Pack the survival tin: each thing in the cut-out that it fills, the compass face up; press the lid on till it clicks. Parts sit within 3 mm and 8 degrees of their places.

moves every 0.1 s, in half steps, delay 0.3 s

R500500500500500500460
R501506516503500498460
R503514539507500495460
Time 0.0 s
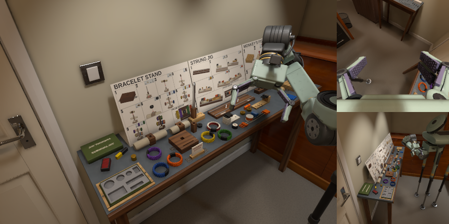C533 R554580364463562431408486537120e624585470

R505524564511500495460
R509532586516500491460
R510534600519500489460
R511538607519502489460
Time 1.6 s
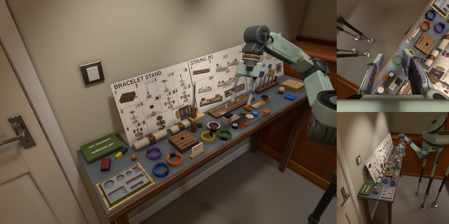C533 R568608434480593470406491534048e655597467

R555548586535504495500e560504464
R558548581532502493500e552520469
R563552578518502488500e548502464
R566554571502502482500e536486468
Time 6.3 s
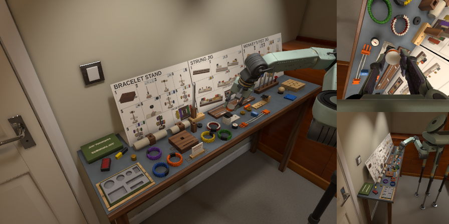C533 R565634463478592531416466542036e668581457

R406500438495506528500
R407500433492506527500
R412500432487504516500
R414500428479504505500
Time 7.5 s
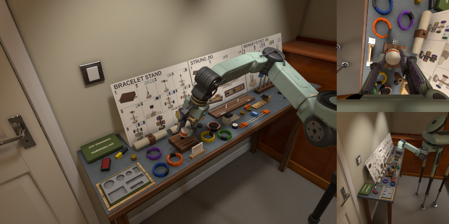C533 R508634419472596509430473566036e600582465

R464506455495506482500
R480512475498504487500
R492510488
R498504497
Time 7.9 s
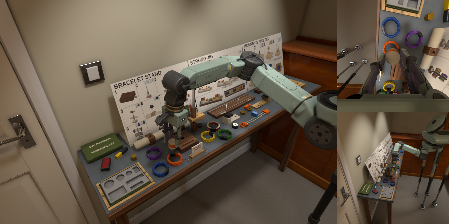C533 R495634403494600501431495572036e574581452

hold
hold
hold
B501503499
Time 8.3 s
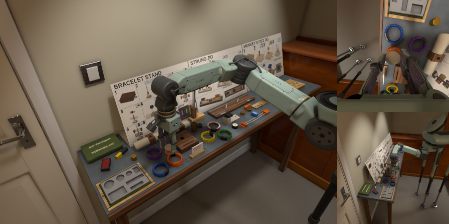C533 R493636400500600501432500574036e568582448

B502507498
B504512497
B506517496
B508522495
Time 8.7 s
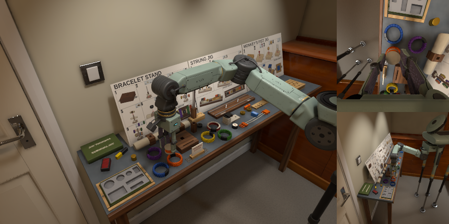C533 R492636400500600500433499574036e568582448

B509527493
B510530492
B511533492
B512537491
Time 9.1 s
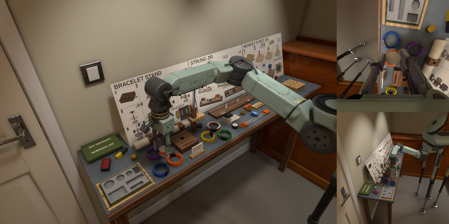C533 R486636397500600500434499575036e564582445

B513540490
B514541489
B515542489
B514542489
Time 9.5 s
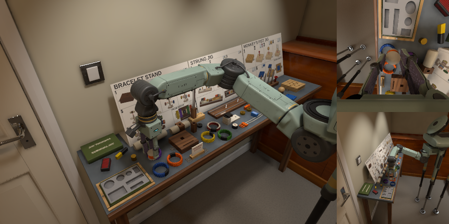C533 R475636392500600500436499576036e554582438

B514543489
B514541490
B514540490
B513538490
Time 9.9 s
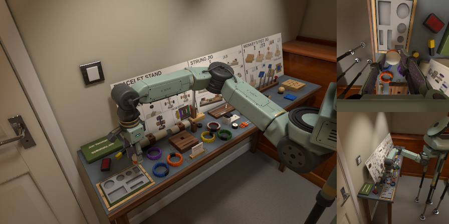C533 R460636387500600500438499579036e541582430

B512537491
B511534492
B510529493
B509526493
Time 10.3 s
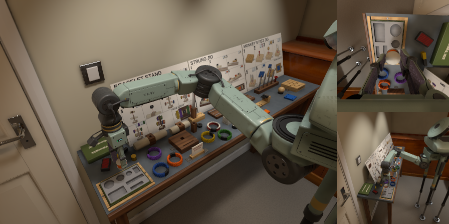C533 R447636382500600501441499580036e529582423

B507522494
B506517496
B504512497
B502507498
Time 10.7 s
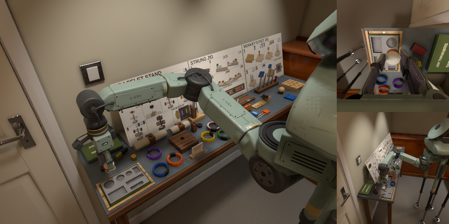C533 R437636379500600501442499582036e520582418

hold
hold
hold
hold
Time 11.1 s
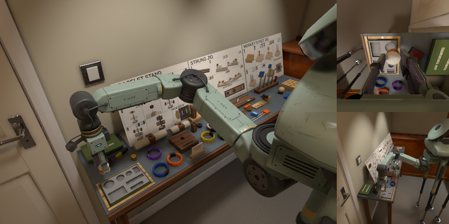C533 R434636378500600501443499582036e516582416

hold
R500516497
R500534497
R499546496
R499544496
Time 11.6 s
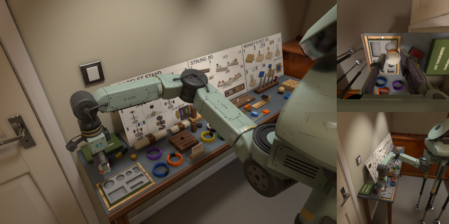C533 R434636378500600501443499582036e516582416

R502536496
R501526499
R501514501
hold
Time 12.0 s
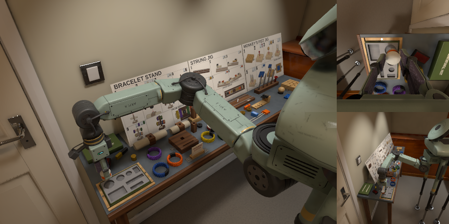C533 R434646377500600501443500582036e515587417

hold
hold
R500508497499500499500
R502516493
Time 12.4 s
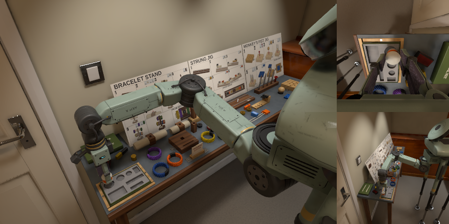C533 R434648377500600501443499582036e515588417

R503518492
R503516494
R501510499499500501500
R500506500
R500506500
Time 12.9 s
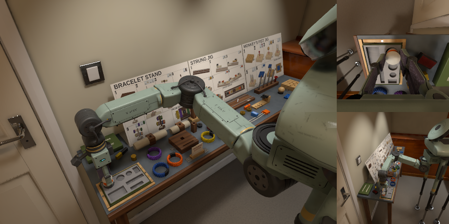C533 R434651376501600500443500582036e515589417

R500508500
R500506500
hold
R500500500
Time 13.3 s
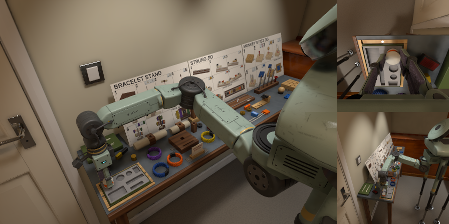C533 R435653376500600499443501582036e515590418

hold
R500502500
R500506500
R500510500500500500510
R500508500500500500508
hold
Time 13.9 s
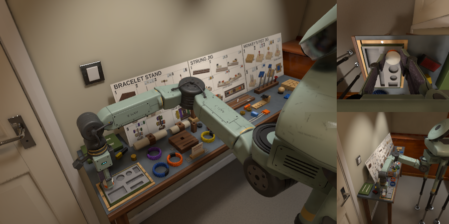C533 R435654376500600499443500582036e515590418

hold
hold
hold
R498480504500496500500
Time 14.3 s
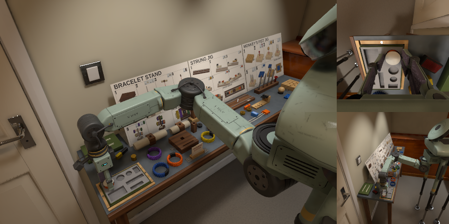C533 R435655376500600499443500582044e515591418

R497460508500492500500
R494464517500480500500
R490482525500468500500
R487492531500464500500
R489496532500464500500
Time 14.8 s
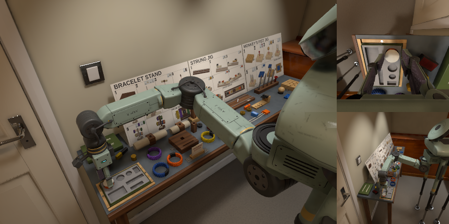C533 R434651376500600499441500580044e515589418

R489498532500464500500
R489500532500464500500
R489500532503462500500
R489500532503464500500
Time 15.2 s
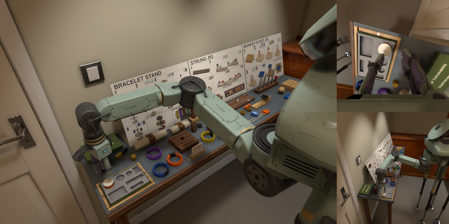C533 R432648383500600499422501563044e515590418

R489500532500464500500
R489500532500464500500
R489502532500464500500
R489502532500462500500
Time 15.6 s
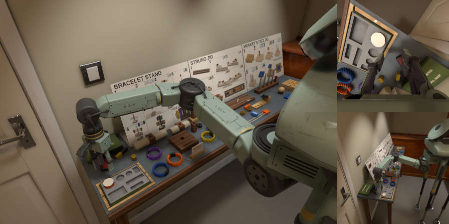C533 R430648390500600500408500539044e515592418

R489504532501462501500
R489506529501464501500
R493514522500470500500
R497520514500478500500
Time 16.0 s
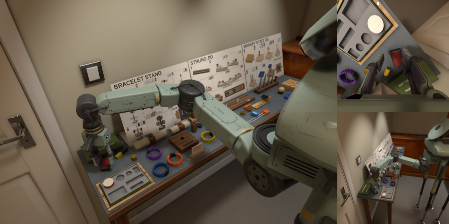C533 R427648397501600499401501512044e514593418

R497516506
R499506501500496500500
hold
hold
